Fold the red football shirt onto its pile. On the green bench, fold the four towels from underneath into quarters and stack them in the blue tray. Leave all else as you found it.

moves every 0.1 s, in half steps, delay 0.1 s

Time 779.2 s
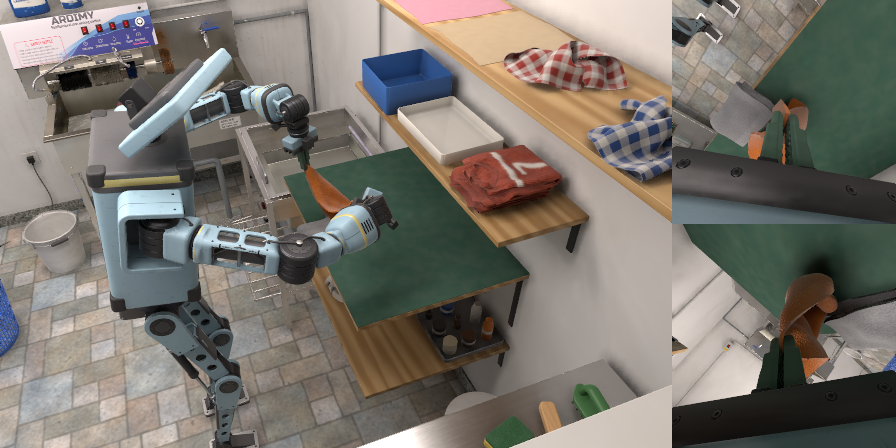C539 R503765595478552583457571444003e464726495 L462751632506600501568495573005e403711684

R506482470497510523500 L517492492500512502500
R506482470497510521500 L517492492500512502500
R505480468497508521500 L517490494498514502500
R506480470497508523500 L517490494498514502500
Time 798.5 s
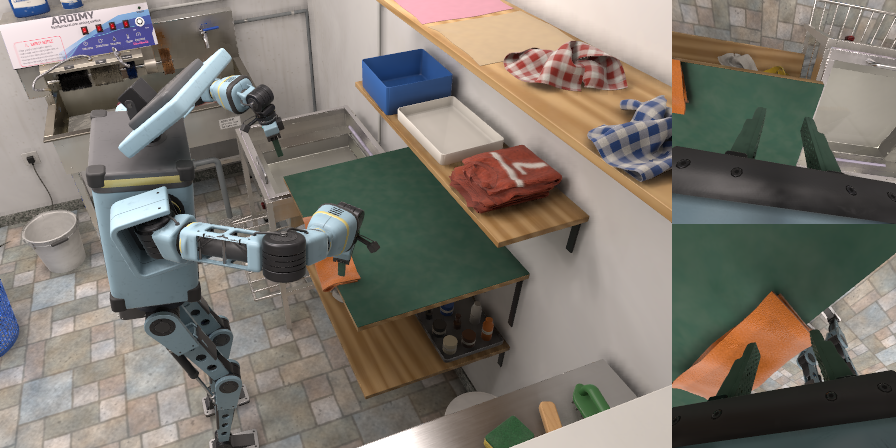C539 R489784546491598517477515404059e460703473 L435759671516599505473500596042e359713706

R495510505494468491503
R497508505494468491500 L500500500
R495510505496468493500
R495510505496466493500e505494513
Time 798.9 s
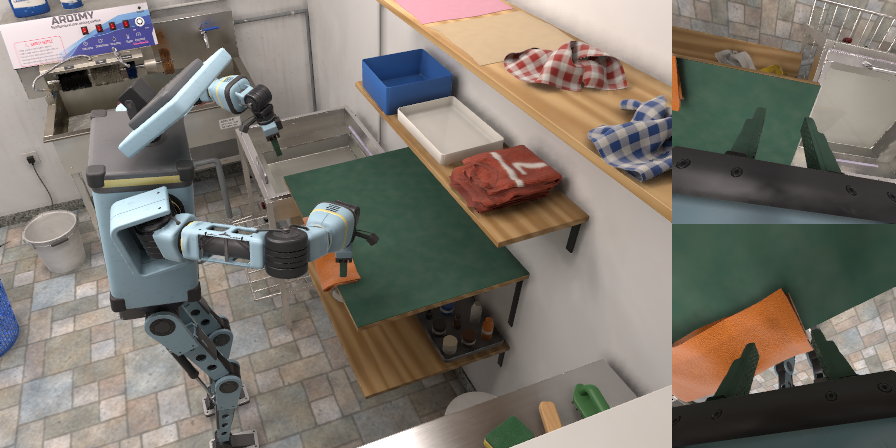C539 R489786547494599511502511401062e461704476 L434759671517598506470500595042e358713706

R497510505494468491500
R499506504496474493500
R498502502497482495503
R498502500
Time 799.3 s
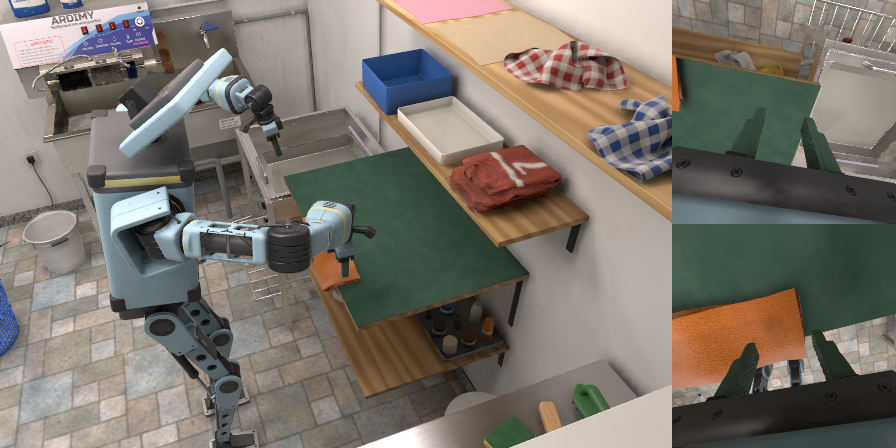C539 R488788548497600507526508404062e462703479 L434759671517598506470500595042e358713706

R498502500500496500500
hold
hold
hold
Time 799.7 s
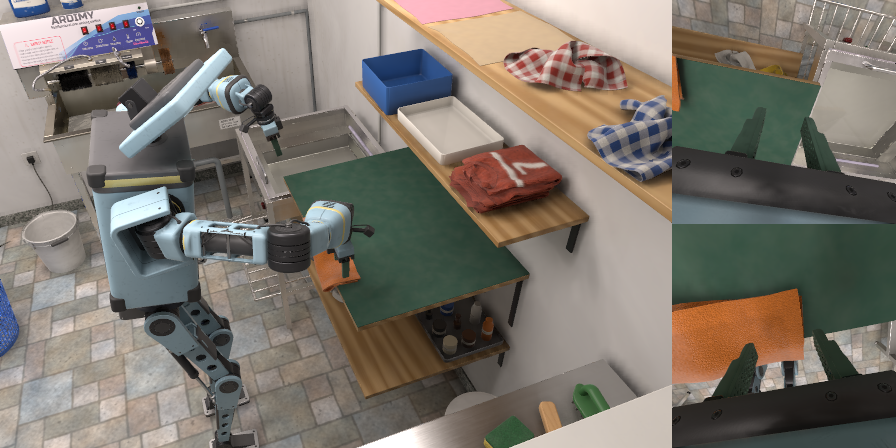C539 R488788549498600507530507405065e462703479 L434759671517598506470500595042e358713706

hold
R502506500
R502516500
R502526498
R502532498
R503534497
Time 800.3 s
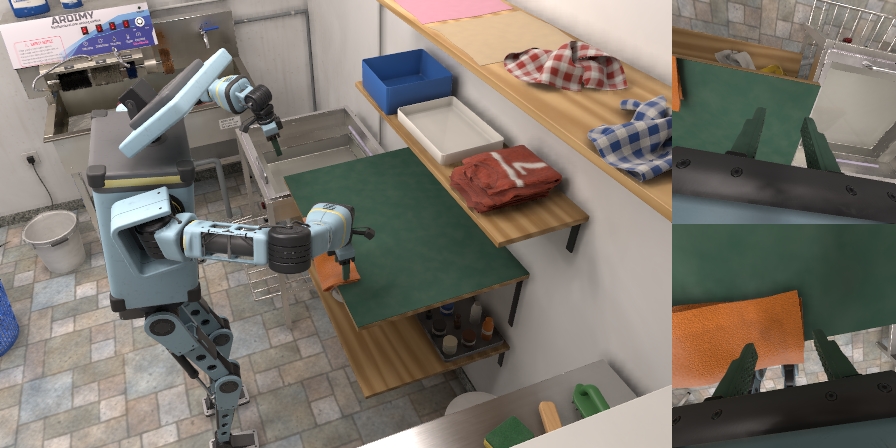C539 R488791548498600507530507405065e462705480 L434759671517598506470500595042e358713706

R503532497
R502526498
R500520500500500500494
R501510504
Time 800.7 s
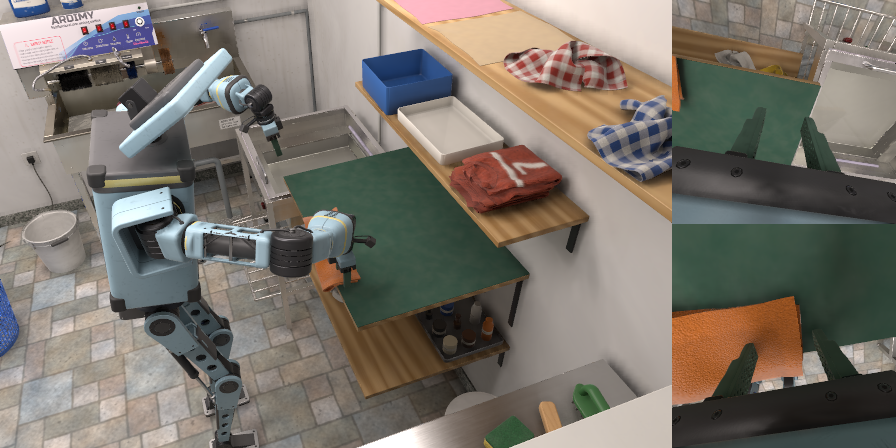C539 R488798548498600507530507405065e463708481 L434759671517598506470500595042e358713706

R499504504500500500494
R497500507502500500500
R497500507502500500493
R497500507
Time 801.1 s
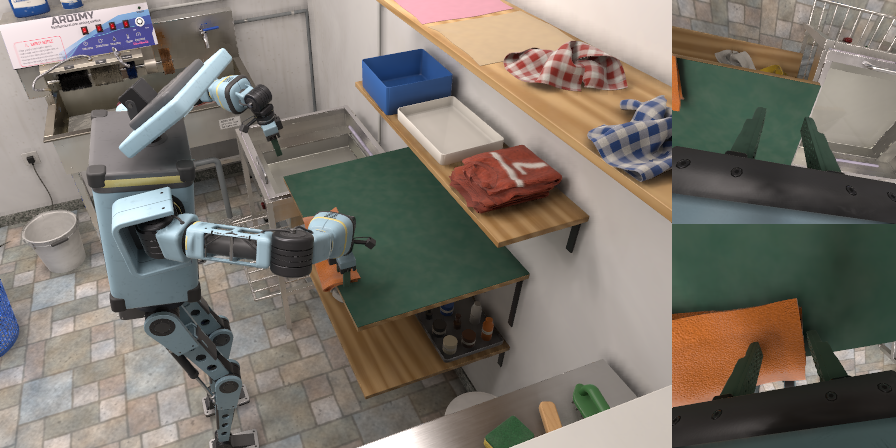C539 R488799549498600507530507405053e463709481 L434759671517598506470500595042e358713706

R497500507502500502494
R497500507
R499500504502500502495
R497500507
